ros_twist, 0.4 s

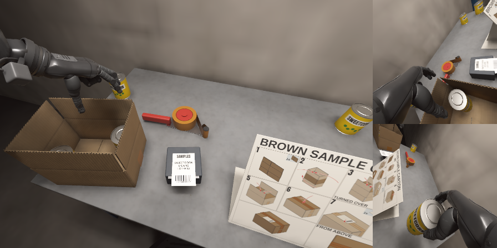R 289 -654 384, 7 6 -100, 79 61 9, 78, tips 15 1 124, 24 95 126, 6 94 125, -10 43 56, -22 42 51. L 420 270 295, 6 -5 -100, -74 66 -8, 92, tips 15 7 124, 24 -100 125, 6 -101 125, -10 -40 66, -22 -39 59. Base. Head 5 47. Camera 98 5 597, 64 6 -77, 9 -100 -1

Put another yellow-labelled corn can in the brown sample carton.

right_twist: {linear: {x: 0.007, y: -0.008, z: -0.006}, angular: {x: 0.01, y: 0.01, z: 0.00}}
right_gripper: {position: 0.063}
right_thumb: {thumb_x: 0.000, thumb_y: 0.000, thumb_z: 0.000}
right_index: {index_x: 0.000, index_y: 0.000, index_z: 0.000}
right_middle: {middle_x: 0.000, middle_y: 0.000, middle_z: 0.000}
right_ring: {ring_x: 0.000, ring_y: 0.000, ring_z: 0.000}
right_little: {little_x: 0.000, little_y: 0.000, little_z: 0.000}
left_twist: {linear: {x: 0.006, y: -0.006, z: -0.001}, angular: {x: 0.01, y: 0.01, z: 0.00}}
left_gripper: {position: 0.092}
left_thumb: {thumb_x: 0.000, thumb_y: 0.000, thumb_z: 0.000}
left_index: {index_x: 0.000, index_y: 0.000, index_z: 0.000}
left_middle: {middle_x: 0.000, middle_y: 0.000, middle_z: 0.000}
left_ring: {ring_x: 0.000, ring_y: 0.000, ring_z: 0.000}
left_little: {little_x: 0.000, little_y: 0.000, little_z: 0.000}
cmd_vel: {linear: {x: -0.017, y: 0.034}, angular: {z: -0.034}}
head: {pan: 0.00, tilt: 0.00}
